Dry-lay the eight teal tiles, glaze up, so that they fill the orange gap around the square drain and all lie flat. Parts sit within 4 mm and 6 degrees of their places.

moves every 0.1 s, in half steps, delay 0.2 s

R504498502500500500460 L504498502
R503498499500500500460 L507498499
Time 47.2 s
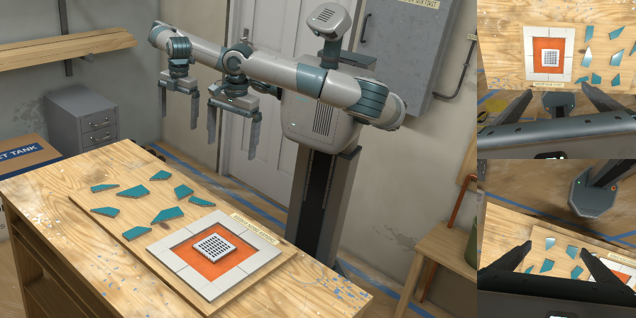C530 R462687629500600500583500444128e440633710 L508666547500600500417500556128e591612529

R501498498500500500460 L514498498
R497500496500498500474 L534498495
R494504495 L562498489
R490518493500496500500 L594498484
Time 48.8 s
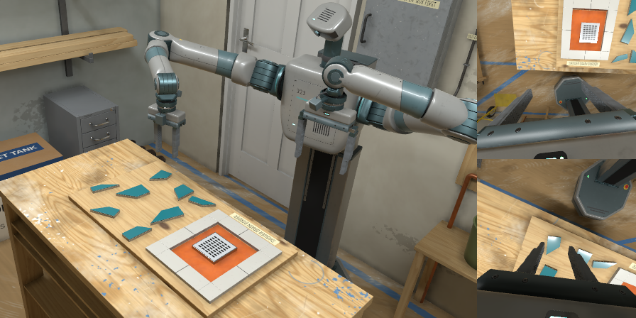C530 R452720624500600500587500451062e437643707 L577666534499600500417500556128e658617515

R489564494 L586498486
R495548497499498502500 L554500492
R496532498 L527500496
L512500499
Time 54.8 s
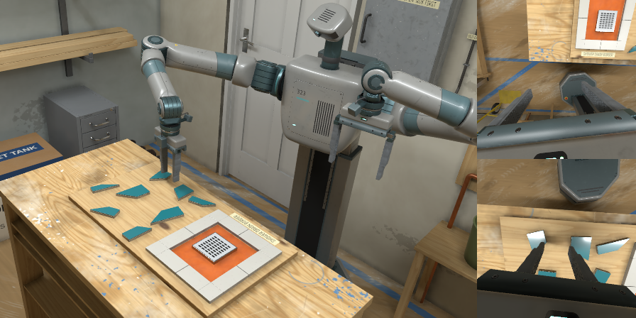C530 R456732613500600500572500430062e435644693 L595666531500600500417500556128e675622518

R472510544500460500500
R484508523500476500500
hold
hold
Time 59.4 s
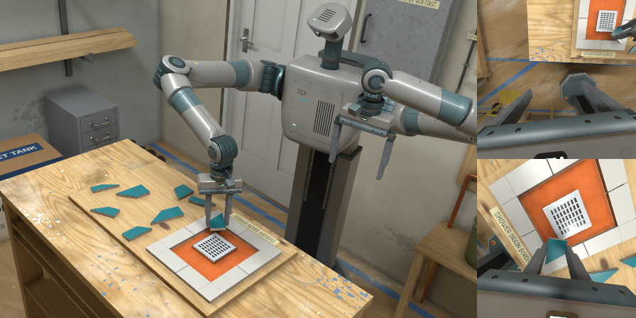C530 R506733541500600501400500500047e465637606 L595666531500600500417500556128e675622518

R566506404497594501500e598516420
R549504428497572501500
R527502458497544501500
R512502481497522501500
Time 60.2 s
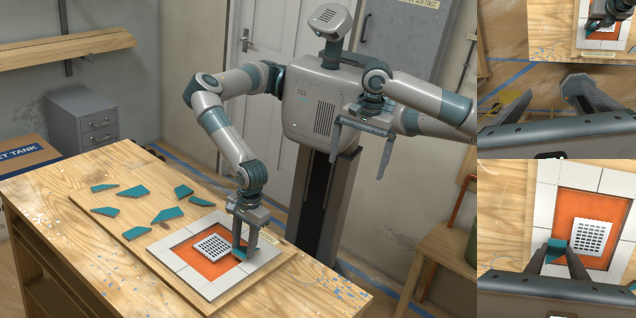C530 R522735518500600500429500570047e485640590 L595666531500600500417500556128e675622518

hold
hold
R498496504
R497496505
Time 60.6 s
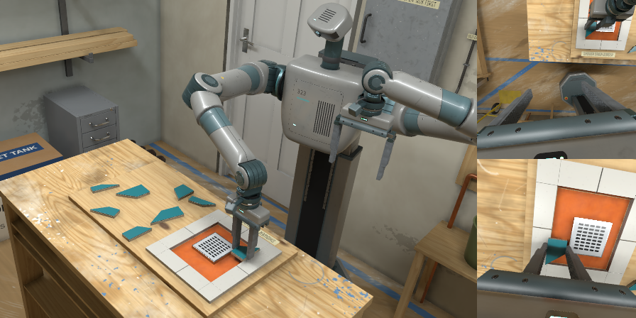C530 R522735518500600500429500570047e485640590 L595666531500600500417500556128e675622518

hold
R498498504
hold
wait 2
R500498504
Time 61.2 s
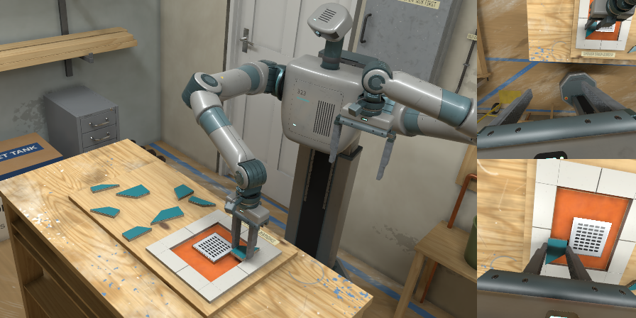C530 R522735518500600500429500570047e484640590 L595666531500600500417500556128e675622518

R499498506
R498500508
R495500509500502500500
R496502507
R497506505
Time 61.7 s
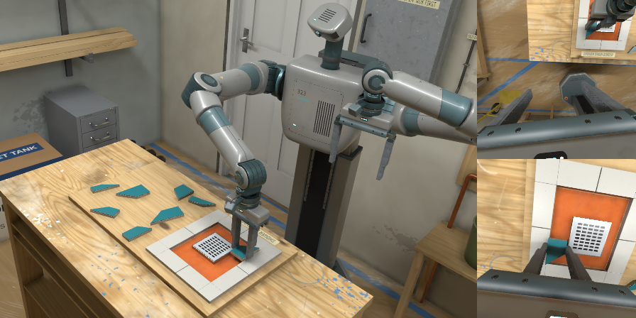C530 R521735519500600500429500570047e484640591 L595666531500600500417500556128e675622518

R500508504
R501510503
R501506503
R501504503
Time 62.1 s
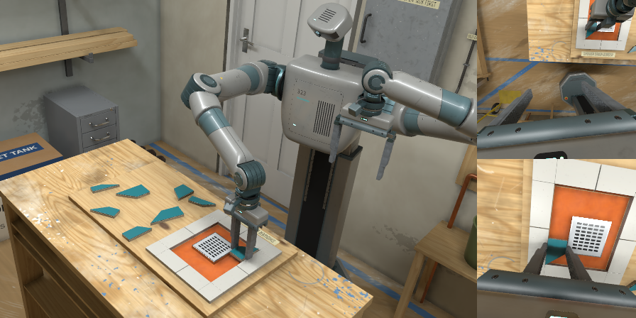C530 R521737519500600500429500571047e484641591 L595666531500600500417500556128e675622518

hold
R498500504
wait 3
R498498504500500500510
R498498504500500500509
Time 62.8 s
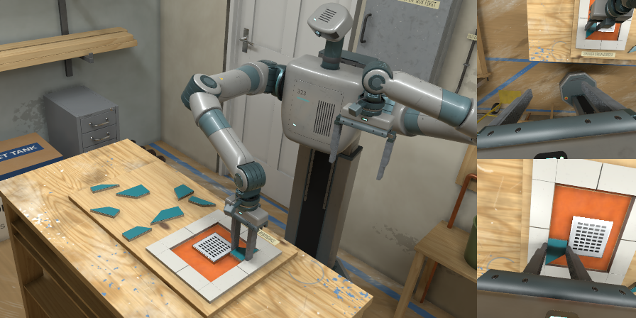C530 R521738519500600500429500571047e484641591 L595666531500600500417500556128e675622518

hold
R501498503
R501496503
R501488503
R498476504500500500515
R487466511
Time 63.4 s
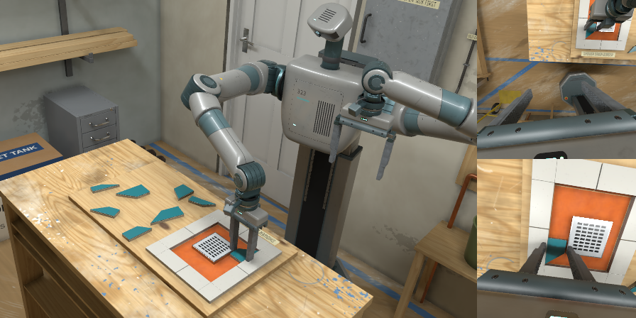C530 R521738519500600500429500571056e484641591 L595666531500600500417500556128e675622518

R471462525
R443468549
R416478571500502500500
R393488589
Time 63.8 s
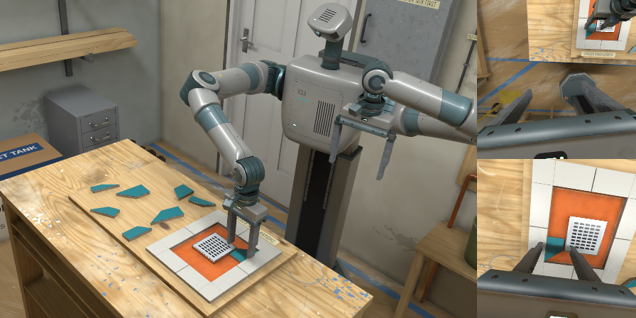C530 R518732521500600500429500571071e479637594 L595666531500600500417500556128e675622518

R383494599500502500500
R378496601500502500500e411484598
R377498603
R377498603502502501500
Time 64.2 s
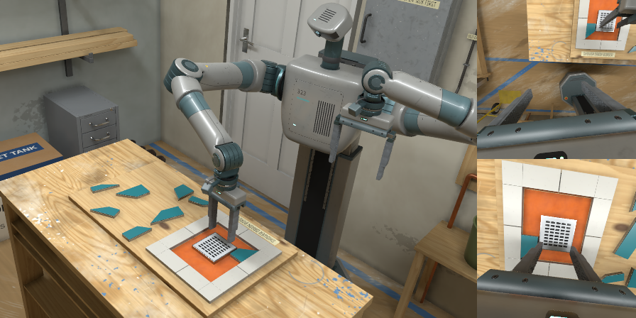C530 R503730534500600500430500571071e466634606 L595666531500600500417500556128e675622518

R378498604502502501500
R376498604502504501500
R376500604
R376500604e446508616
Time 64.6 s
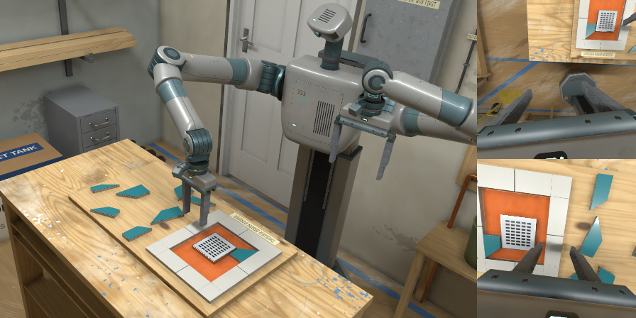C530 R479730553500600500431500572071e449632631 L595666531500600500417500556128e675622518

R377502603500502500500e453512616
R377506603e461514615
R378508601500504500500e468518609
R381510598
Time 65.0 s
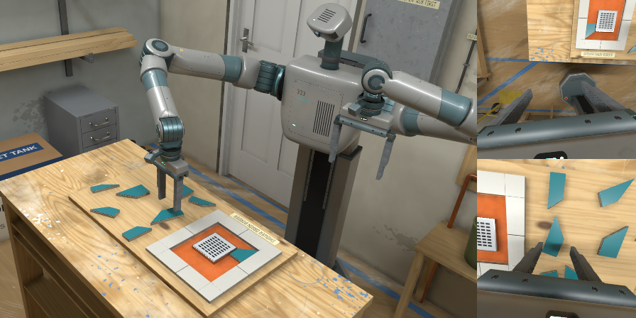C530 R457731571500600499432500573071e439634653 L595666531500600500417500556128e675622518

R389512591
R412512574502502501500
R438510554
R466506530e494522524
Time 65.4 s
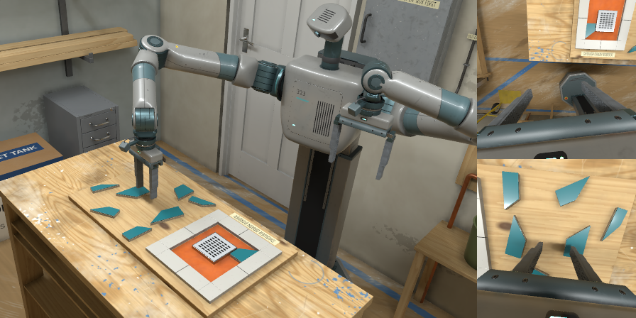C530 R437733587500600499433501574071e435638670 L594666531500600500417500556128e675623518

Re495522509
R497500505
hold
hold
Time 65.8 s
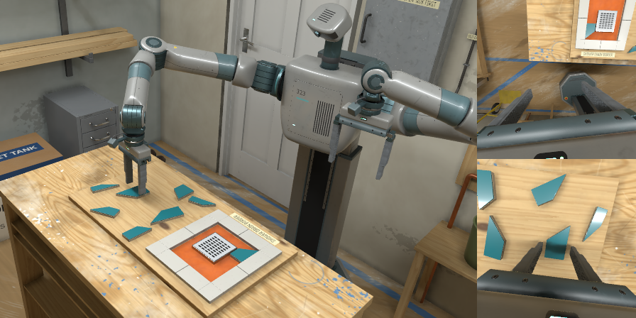C530 R430734593500600500434500575071e435641674 L594666531500600500417500556128e675622518

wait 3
R503498499
R504498497
hold
hold
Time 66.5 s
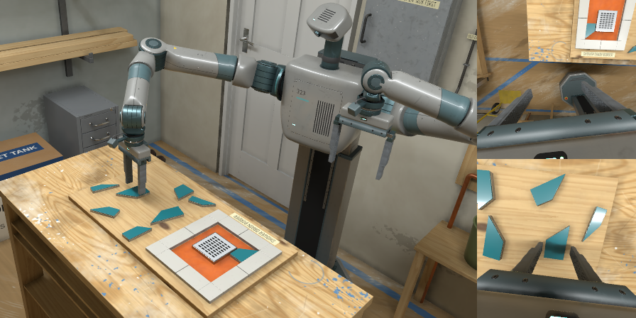C530 R430734593500600500434500575071e435641674 L594666531500600500417500556128e675622518

hold
hold
R501502503
R501506503500502500500
R501512503
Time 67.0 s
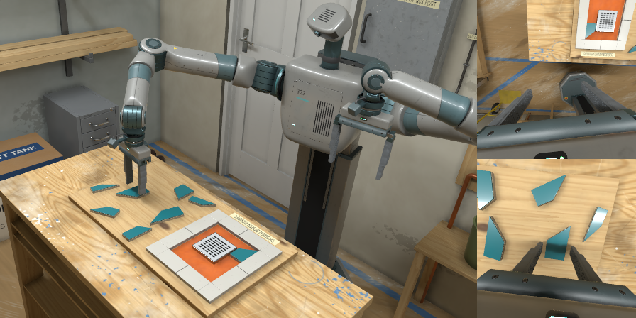C530 R430734592500600500434500575071e435641674 L594666531500600500417500556128e675622518

R502518501
R504516502
R504514502
hold
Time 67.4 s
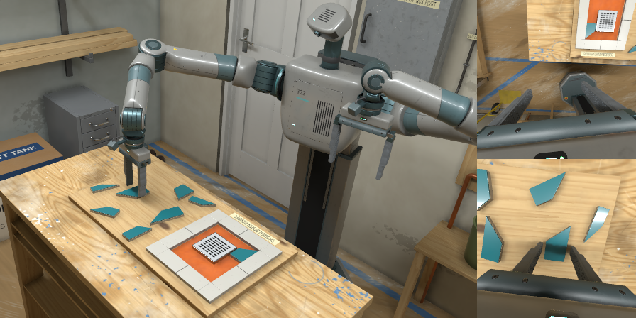C530 R430737592500600500434500575071e434642673 L594666531500600500417500556128e675622518

hold
hold
R502498501500500500479
hold
hold
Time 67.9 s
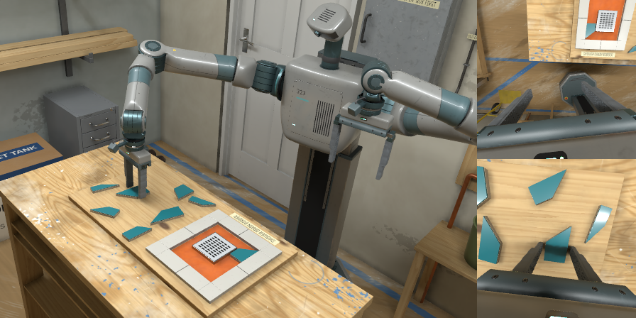C530 R430738593500600500434500575071e434643673 L594666531500600500417500556128e675622518

hold
hold
R501498503500500500493
hold
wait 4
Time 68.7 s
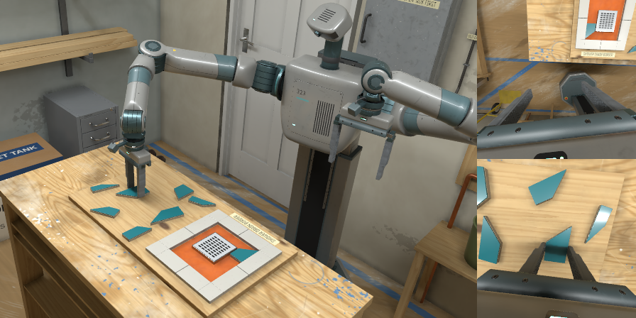C530 R430738593500600500434500575056e434643673 L595666531500600500417500556128e675622518

R501498503
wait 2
R501488503
R501476503
R503464499
R505460494500498500500
R517466480500488500500
R533476459500476500500
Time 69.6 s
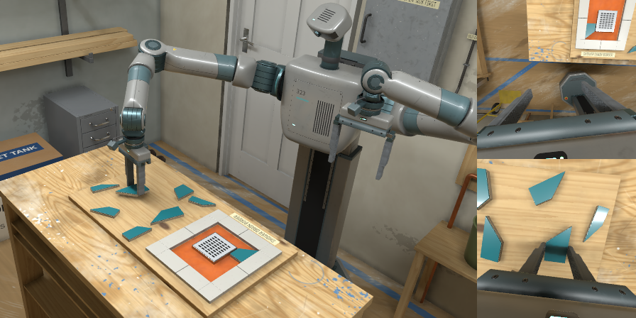C530 R430735593500600500434500575056e434641674 L594666531500600500417500556128e675622518

R554486427500460500500
R574494401500446500500e517492394
R589496382500436500500e526492372
R595498374499432502500e534498366
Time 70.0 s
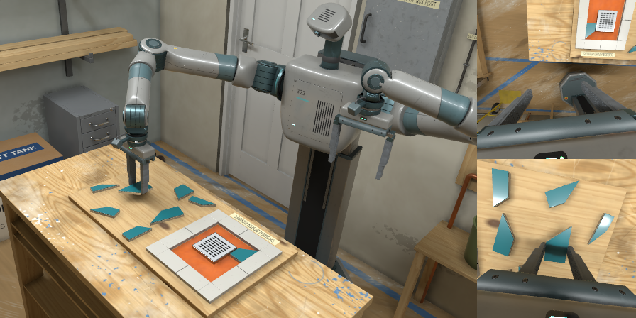C530 R436731584500600500423500564056e436640663 L594666531500600500417500556128e675622518

R596496372497430501500e541504366
R596496372498430499500e549512363
R596498372498430499500e558514363
R597498370498430499500e566520365
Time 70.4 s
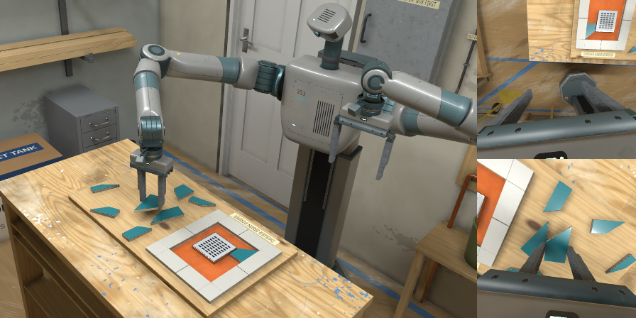C530 R452731562500600501404499528056e442639640 L595666531500600500417500556128e675622518

R596500372497430501500e574524367
R596500372497430501500e584526370
R596504372497430501500e593532373
R595506374498430499500e606534375
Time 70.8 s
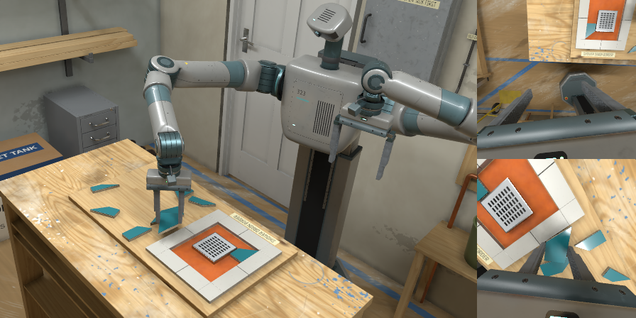C530 R469731539500600501401500485056e455642617 L595666531500600500417500556128e675622518

R592508376500432500500e616544382
R585508384497436501500e619542393
R568508409497448501500
R547508436497462501500
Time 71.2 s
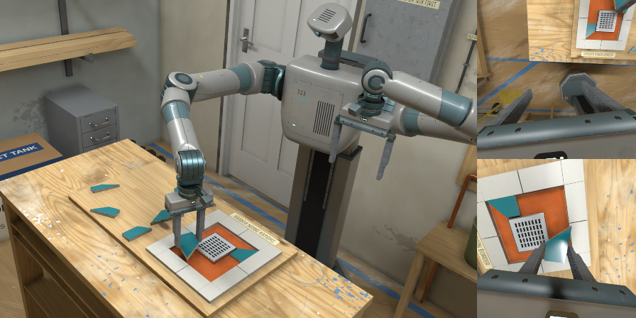C530 R485733517500600501416501446056e474649597 L595666531500600500417500556128e675622518

R524502467
R508500489
R500498500497498501500
hold
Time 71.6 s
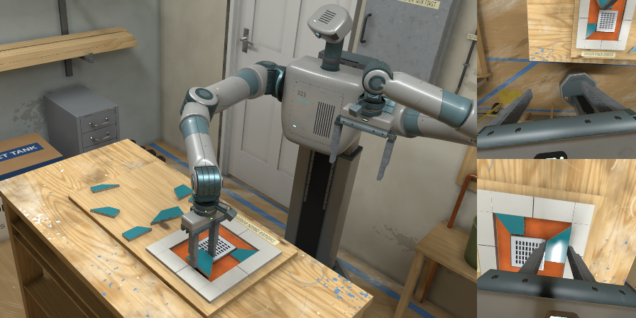C530 R494734506500600501429500430056e484652589 L595666531500600500417500556128e675623518

hold
hold
hold
hold
